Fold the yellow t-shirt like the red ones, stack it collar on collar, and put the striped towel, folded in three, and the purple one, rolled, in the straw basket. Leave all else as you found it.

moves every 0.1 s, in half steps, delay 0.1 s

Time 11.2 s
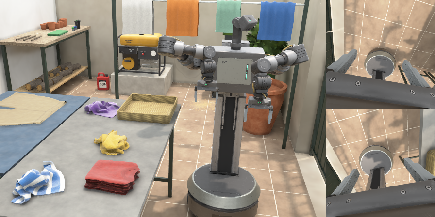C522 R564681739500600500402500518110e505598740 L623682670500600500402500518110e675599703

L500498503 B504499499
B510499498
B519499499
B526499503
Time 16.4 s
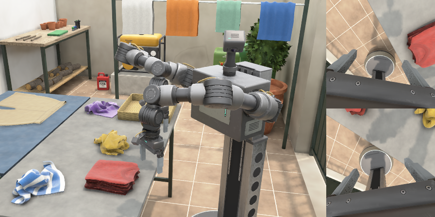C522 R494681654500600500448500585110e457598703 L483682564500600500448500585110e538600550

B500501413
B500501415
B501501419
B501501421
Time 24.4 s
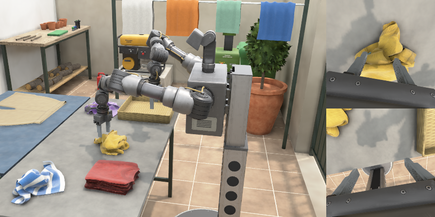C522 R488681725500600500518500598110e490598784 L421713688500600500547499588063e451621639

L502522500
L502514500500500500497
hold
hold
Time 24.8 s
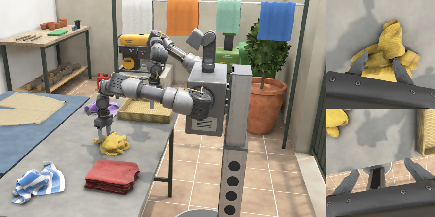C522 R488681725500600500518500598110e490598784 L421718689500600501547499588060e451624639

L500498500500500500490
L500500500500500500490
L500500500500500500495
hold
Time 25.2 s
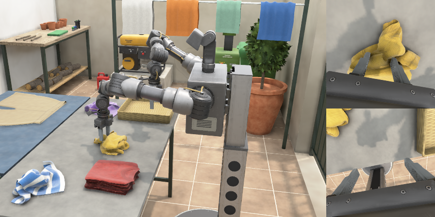C522 R488681725500600500518500598110e490598784 L421718689500600501547499588050e451624639

hold
hold
L500500500500500500490
L500500500500500500490
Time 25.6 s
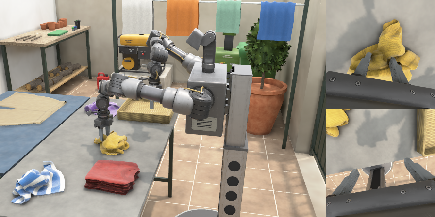C522 R488681725500600500518500598110e490598784 L421718689500600501547499588035e451624639

L500500500500500500495
hold
hold
hold
L500498500500500500490
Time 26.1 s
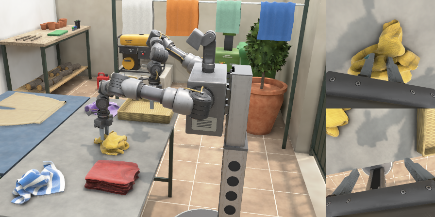C522 R488681725500600500518500598110e490598784 L421718689500600501547499588030e451624639

L500498500500500500490
L500500500500500500494
hold
hold
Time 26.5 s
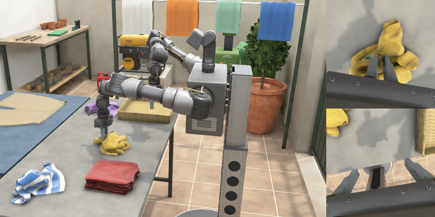C522 R488681725500600500518500598110e490598784 L421718689500600500547499588014e451624639

hold
L500500500500500500493
L500500500500500500493
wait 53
L500498498
L500490498
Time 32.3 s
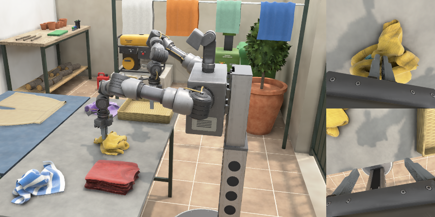C522 R488681725500600500518500598110e490598784 L421718689500600500547499588007e451624639

L497478496
L495460495
L495442493
L494426491
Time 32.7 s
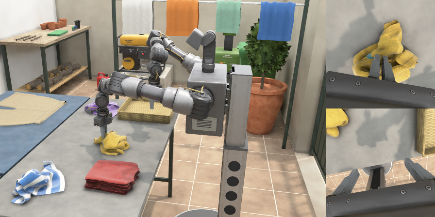C522 R488681725500600500518500598110e490598784 L420712688500600501547499588006e451619638

L492416489e511442492
L492410491500502502500e515436491
L497410494501504504500e516436489
L500412498505508507500e514440475
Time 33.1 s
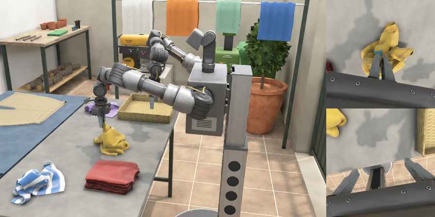C522 R488681725500600500518500598110e490598784 L419694686499600501548500588006e453607635

L502410498508512511500e513440461
L504412497511516514500e516438452
L504410499511516514500
L504410499513516514500
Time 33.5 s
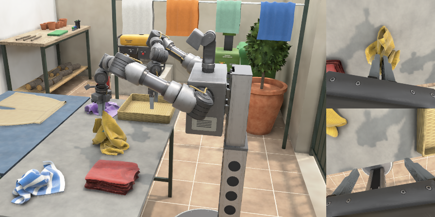C522 R488681725500600500518500598110e490598784 L419676686491599507556499583006e457594627

L506410501513516514500
L506410499513516514500
L508412499511516514500
L508410499511516514500e530452460
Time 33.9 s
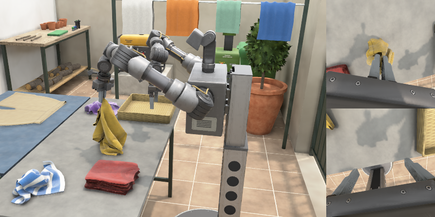C522 R488681725500600500518500598110e490598784 L420657686482597518565498576006e461584617

L510410500511516514500e531452460
L512410500511516514500e530458460
L512410500513516514500e530464460
L514410500513516514500e532466462
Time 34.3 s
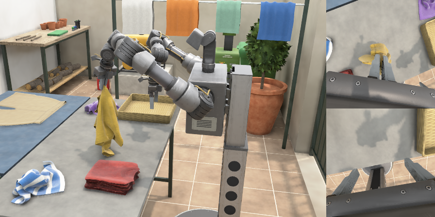C522 R488681725500600500518500598110e489598784 L422639686475593527573500568006e467575609

L514410500513516514500e532468464
L516410501511516514500
L518410501511516514500
L520412500513514514500
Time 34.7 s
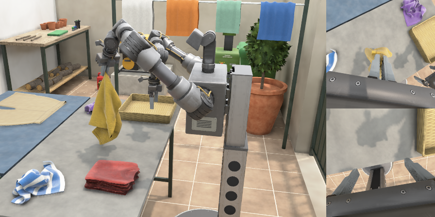C522 R488681724500600500518500598110e490598784 L425620686469587538580502559006e474569602

L520412500513516514500
L522410500513516516500
L523410502511516516500e534474474
L525410504511516514500e535474478
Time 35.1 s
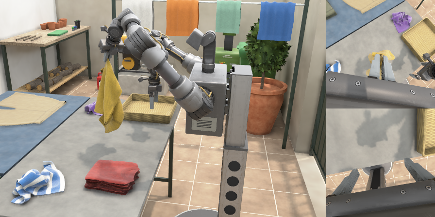C522 R488681724500600500518500598110e490598784 L430602686465579550586506550006e480564596

L527412503511516514500e533478480
L525422502510514512500
L523434502510512510500
L514454501507508507500
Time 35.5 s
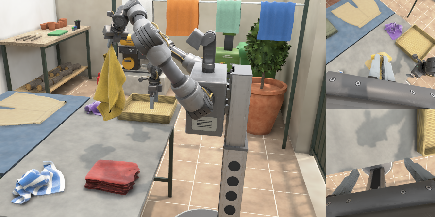C522 R488681725500600500518500598110e490598784 L435585686464572559590512542006e486560592

L508472501505504505500
L504486501
hold
hold
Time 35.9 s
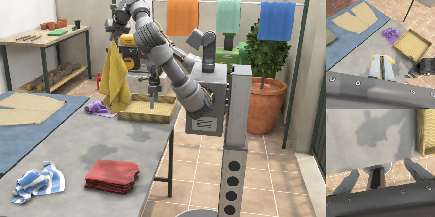C522 R488681725500600500518500598110e490598784 L437579686463569562591513539006e487560591

L500500500500502500500
hold
hold
hold
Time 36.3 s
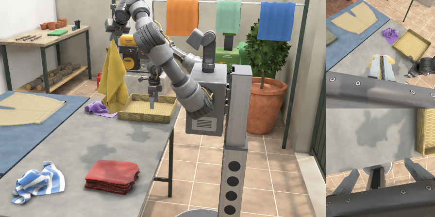C522 R488681725500600500518500598110e490598784 L437579686464569562591513539006e487560591

E500495
E500476
E500450
E500433
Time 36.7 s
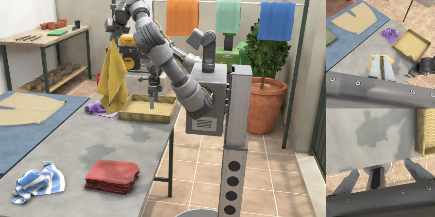C522 R488681725500600500518500598110e490598784 L437579686464569562591513539006e487560591

E500438
E500459
hold
hold
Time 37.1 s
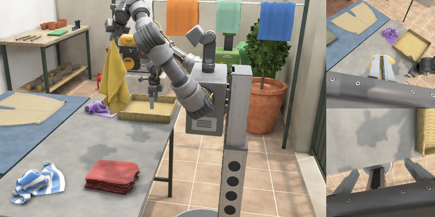C522 R488681725500600500518500598110e490598784 L437579686464569562591513539006e487560591

hold
hold
hold
hold
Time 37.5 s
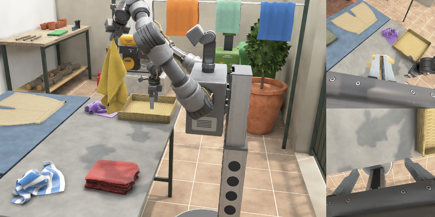C522 R488681725500600500518500598110e490598784 L437579686464569562591513539006e487560591

hold
hold
hold
hold
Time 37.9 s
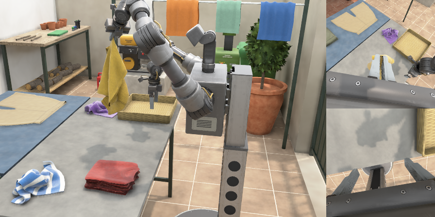C522 R488681725500600500518500598110e490598784 L437579686464569562591513539006e487560591

hold
hold
hold
hold
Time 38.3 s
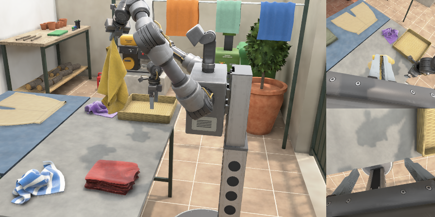C522 R488681725500600500518500598110e490598784 L437579686464569562591513539006e487560591

hold
hold
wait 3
R498496500498502498500
R496492501493506497500e517490515
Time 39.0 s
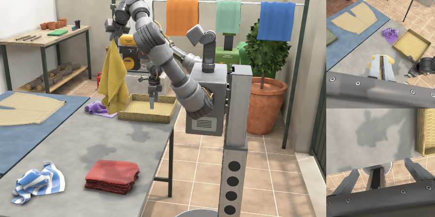C522 R488681725500600500518500598110e490598785 L437579686464569562591513539006e487560591

R492488501489512496500e528484530
R489482504483516493496e538488540
R487476504478520492500e542500553
R483472505476524490495
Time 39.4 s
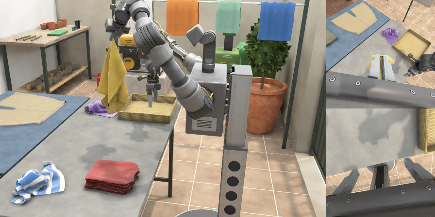C522 R486678725504599490527508596110e497596793 L437579686464569562591513539006e487560591

R483472505476524488500
R482472503476524488500
R482472503476524490500
R484472503476524490496
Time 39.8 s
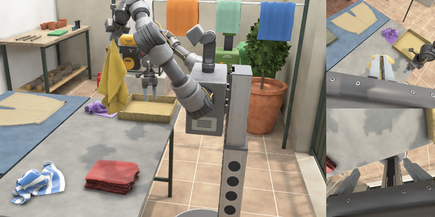C522 R483672726508596472544522587105e504601803 L437579687464569562591513539006e487560591

R484472503474524488500
R482474503474524488500
R482474503476524490500
R482472503476524490497
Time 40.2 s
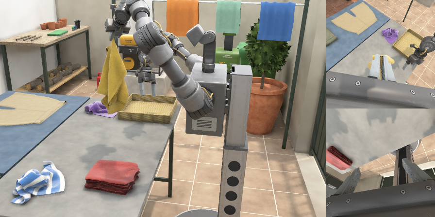C522 R479666727509588454560532573101e511607811 L437579686464569562591513539006e487560591

R482472503476524490500
R482472503474524488500
R482472503474526488500
R483472505476526488496
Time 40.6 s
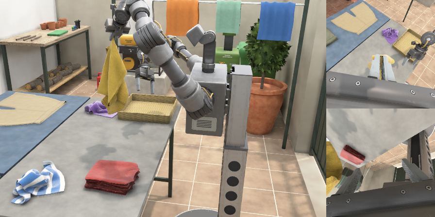C522 R475661727506578437574538555098e517613818 L437579686464569562591513539006e487560591

R484472503476524490500
R484472503474522490500
R482472503474524490500
R482472503474526488497
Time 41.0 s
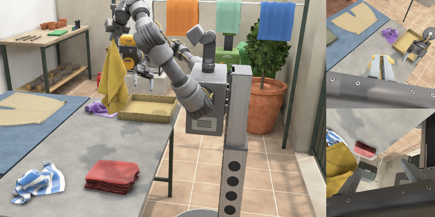C522 R472655728499565424585540534094e524620823 L437579686464569562591513539006e487560591

R482472503476524490500
R482472503476524490500
R482470503474524488500e531522515
R484472503474524488496e533520516
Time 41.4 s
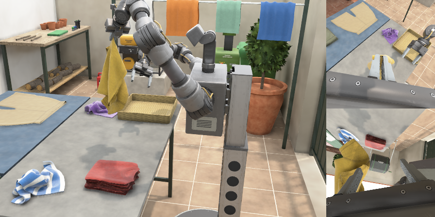C522 R468649729489551415592537511091e530625826 L437579687464569562591513539006e487560591

R484472503474524490500
R482472503474524490500
R482472503476524488500
R482472503476524488496
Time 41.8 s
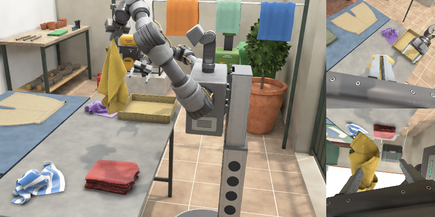C522 R464643730478536410595530488087e535629828 L437579687464569562591513539006e487560591

R484472503474526490500
R485472505474524490500
R484470503476524490500
R482472503476524490500
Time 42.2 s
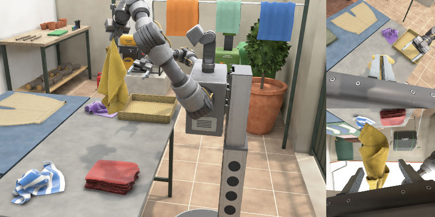C522 R461638731464522410593518467083e539632830 L437579686464569562591513539006e487560591

R484476503478522490500
R486480502480518491497
R490484502485514495500
R494490501491510497500
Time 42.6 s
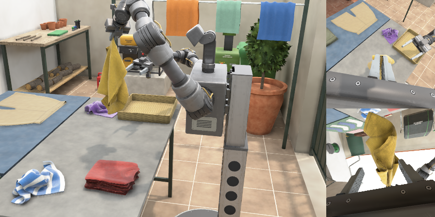C522 R458633731452512413588506452082e541634830 L437579686464569562591513539006e487560591

R498494500496504499500
hold
hold
hold
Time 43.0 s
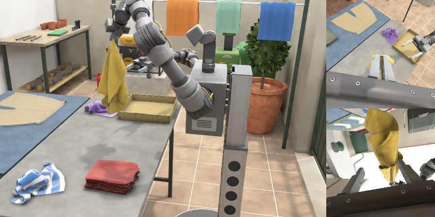C522 R457632731449510414586504449080e542634830 L437579686464569562591513539006e487560591

hold
R500504498 L500498500500496500500
R495508497498500500500 L498498502500494500500
R493514495496498501500 L494496503500490500500
R489522494494496503497 L489494506502484500500
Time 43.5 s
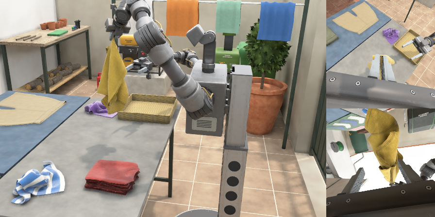C522 R456633731450509414586503450080e541635830 L436579687461569561590513542006e487559593

R484530493491496504500 L487492506504478499500
R482534491489496504500 L487492508504476497500
R482536489489496504500 L485492509502474498500
R482536491491496504500 L485492509502474500500
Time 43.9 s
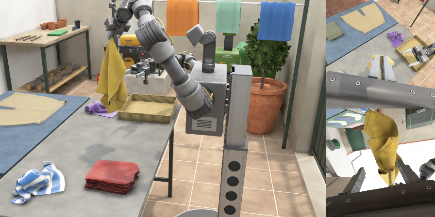C522 R453640729452501412588502452077e537641829 L433577688452569555581511557006e489557598

R482534491491496504500 L485492509504474499500
R482534489489496504500e474524488 L485490507504474499500
R481536487489496504497 L485490507504474499500
R482536489489496504500 L485492507502474500500e520486543
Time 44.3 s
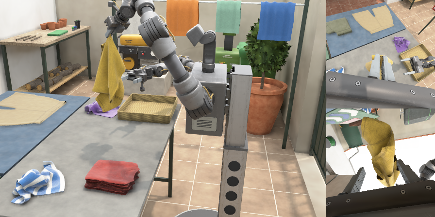C522 R449647726455493411589501455077e532646827 L430576690443568547569509571006e491555605

R482536489491494504500 L485492509502474498500e523488547
R484534491491494504497 L485490509504474497500
R484536489489496504500 L485490509504474499500
R482536489489496504500 L485492507504474499500
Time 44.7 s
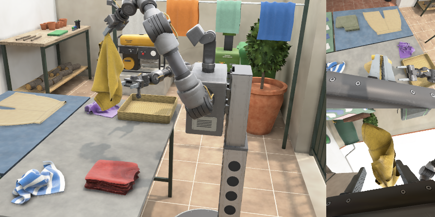C522 R445655724459485410591500459072e526654824 L427574692437568537555506583006e495553615

R480534489491496504500 L485492507502474500500
R482534489491496504500 L485492509502474500500
R486530490491496504500 L487492508502478500500
R489526494492496501497 L489494506502480498500e521502547
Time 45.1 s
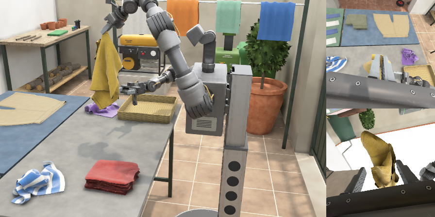C522 R442662722462478410592500461072e521661819 L424572694431568527539504592006e498553627

R491516494494498501500 L492496501502486500500e520500535
R495510495 L498496500502492500500e516500522
R497504496 Le508498509
L500498498500498500500
